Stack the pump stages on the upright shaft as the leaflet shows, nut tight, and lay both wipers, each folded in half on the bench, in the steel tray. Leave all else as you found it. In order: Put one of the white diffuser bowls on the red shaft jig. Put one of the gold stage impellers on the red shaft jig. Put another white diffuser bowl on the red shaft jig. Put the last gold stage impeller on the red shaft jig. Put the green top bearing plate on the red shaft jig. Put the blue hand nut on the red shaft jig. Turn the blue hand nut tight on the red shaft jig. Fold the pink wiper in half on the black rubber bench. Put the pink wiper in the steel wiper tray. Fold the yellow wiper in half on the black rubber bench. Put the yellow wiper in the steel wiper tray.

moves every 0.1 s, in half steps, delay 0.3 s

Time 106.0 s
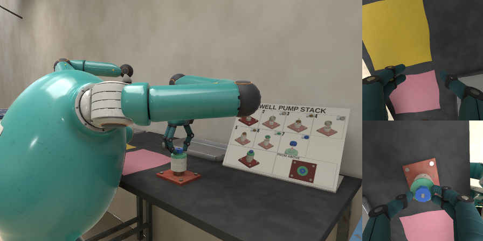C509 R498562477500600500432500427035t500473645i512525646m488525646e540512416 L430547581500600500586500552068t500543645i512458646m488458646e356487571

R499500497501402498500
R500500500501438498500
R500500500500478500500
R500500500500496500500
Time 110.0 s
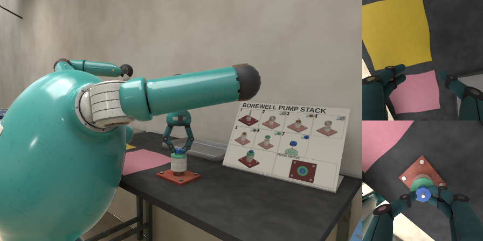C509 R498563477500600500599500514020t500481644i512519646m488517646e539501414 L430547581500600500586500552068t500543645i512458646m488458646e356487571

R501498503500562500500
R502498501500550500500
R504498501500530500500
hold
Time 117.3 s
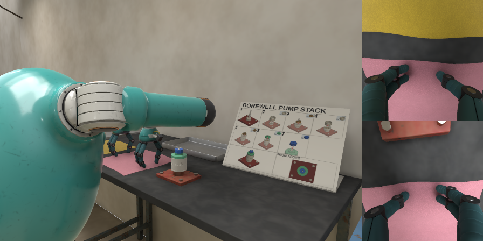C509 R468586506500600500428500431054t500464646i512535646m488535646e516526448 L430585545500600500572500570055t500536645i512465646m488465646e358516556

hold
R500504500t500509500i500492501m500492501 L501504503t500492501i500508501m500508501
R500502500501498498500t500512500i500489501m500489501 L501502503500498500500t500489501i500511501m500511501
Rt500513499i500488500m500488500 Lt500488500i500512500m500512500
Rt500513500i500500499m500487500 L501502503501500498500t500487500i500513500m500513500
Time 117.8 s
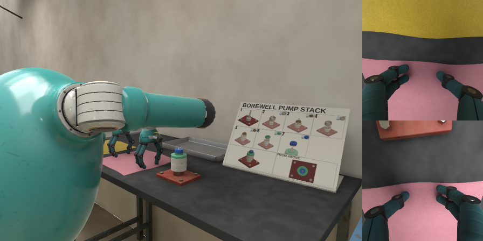C509 R468586506500600500428500431054t500464646i512535646m488535646e516526448 L430585545499600500572500570054t500536645i512465646m488465646e358516556

Rt500512500i500501500m500487500 Lt500487499i500513499m500513499
Rt500506498i500492499m500495499 Lt500492500i500500499m500513500
R504504501500502500500t500518492i500478496m500485494 L503504503500502500500t500495500m500506500
Rt500527484i500468491m500474489 Lt500497500m500506500
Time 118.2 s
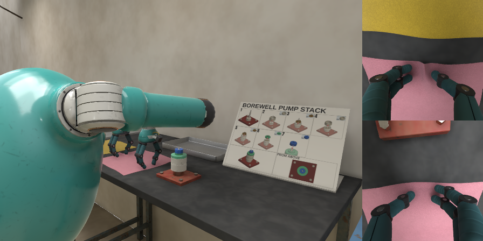C509 R468586506500600500429500430028t500481646i512533646m488521647e515526449 L430584545499600499572501570028t500520646i512473648m488478647e357516556

R505502504501502498500t500527484i500470490m500476489 Lt500494498i500507499m500506498
Rt500489507i500505503m500506504 Lt500482491i500519495m500516493
Ri500506505m500508505 Lt500472483i500528491m500525488
Ri500505505m500508505 Lt500475484i500524491m500522489
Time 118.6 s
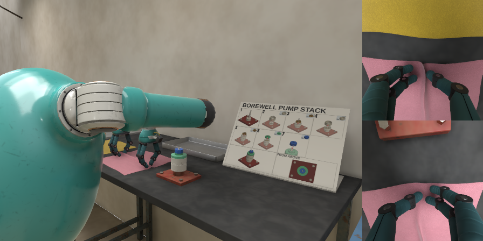C509 R468587506500600500428500431000t500501636i512510642m488505641e515526448 L430584545499600499572501569021t500515646i512473646m488482647e358516556

Rt500502500i500497500m500497500 Lt500483490i500515495m500517493
Rt500516492i500489496m500488495 Lt500486493i500511496m500514494
R500500500t500516493 Lt500488494i500509497m500512495
Rt500492503i500503502m500506502 Lt500490495i500508497m500511496
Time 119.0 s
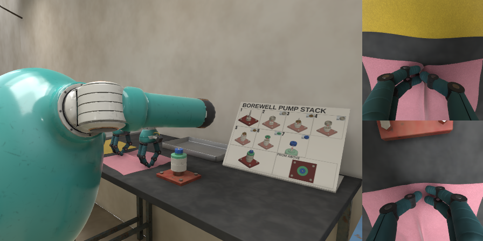C509 R468586506501600500428501431007t500488645i512513646m488512646e515525449 L431585545499600499572501569000t500503640i512488643m488492643e358516556

R500500500i500506503 Lt500493497i500506498m500509497
R500502500t500489504 L499502502t500495498i500504499m500507498
Rm500503501 Lt500496499i500502499m500506498
Lt500498500i500501500m500504499
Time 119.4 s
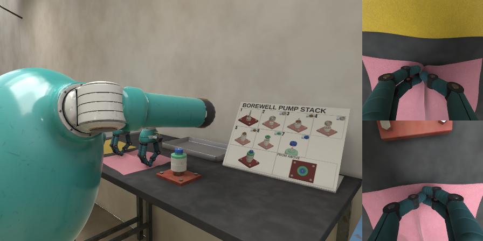C509 R468586506501600500428501431001t500491644i512510646m488510646e515525449 L431585545499600500572501569000t500503641i512488644m488492645e358516556

Rt500498501 L500500500t500500501i500500501m500503500
Rt500498501i500502501 Lt500501502i500499501m500502500
Lt500502502i500499501m500501500
Rt500503500i500499501m500498501 Lt500499500i500501500m500503499
R500502500500498500500t500505500i500497501m500496501 Lt500489495i500509497m500510496
Rt500506500i500496501 L500502500500498500500t500478487i500517493m500519491
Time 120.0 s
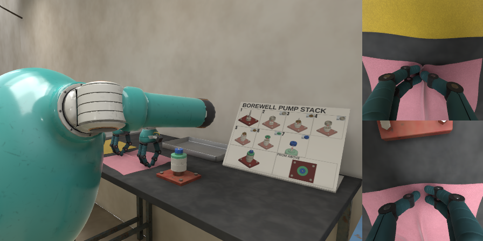C509 R468586506501600500428501431008t500486646i512511646m488512646e515526449 L431585546499600499572501569000t500505643i512487645m488492646e358516556

Rt500506500i500495500m500494500 Lt500473481i500521489m500524487
Rt500506500i500494500m500494500 Li500521490
Rt500506499i500494499m500493499
R501504503t500507499i500498499m500493499 L502500501t500474482
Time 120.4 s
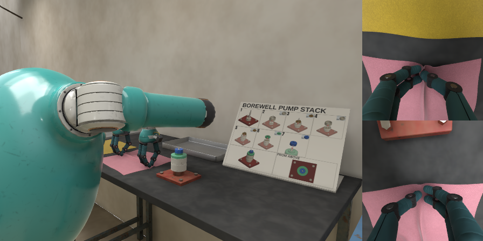C509 R468586506500600500428500430000t500492646i512509647m488508647e515525449 L430585545499600499571501570000t500504643i512489645m488493645e358516556

R503494503500502500500t500513494i500488495m500490496 L504490501500502500500
R504480506t500524485i500478489m500482489 L505476504
R504462508t500533476i500471484m500473483 L507460504
R504452508t500530478m500474484 L509452505501500498500
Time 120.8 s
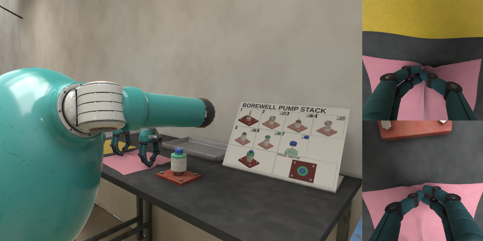C509 R468585506500600500428500431000t500497645i512505646m488503647e515525449 L431583546499600499572501569000t500504643i512489645m488494645e358516556

R504452508i500477486m500476485 L510452503
R504460508t500522483i500482489m500482489 L507458504
R503476505t500486506i500510505m500512505 L505474504
R501490503
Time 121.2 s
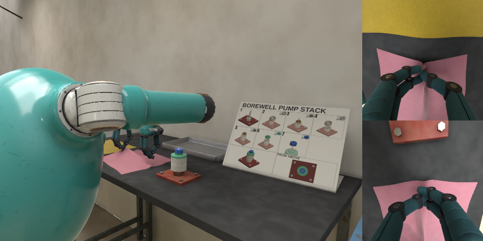C509 R469576508500600500428500431000t500509639i512494641m488492641e515520449 L432575546500600500572500569000t500503643i512489645m488494645e358512556

Rt500487506
hold
Ri500508504m500509504
Rt500489505
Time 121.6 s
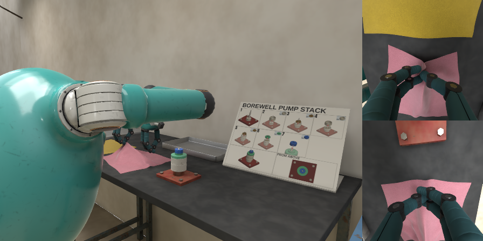C509 R469573509500600500428500431000t500505640i512497644m488496643e515519450 L433571547500600500572500569000t500503643i512489645m488494645e359511556

Rt500488505i500509504m500510504
R499504497t500485505i500512504m500513505
R497508495t500474506i500523505m500524506
R496512492t500463506i500531505m500534506
R496512492t500463505i500537505m500541505
R496510492t500463506
R496508492t500480501i500522501
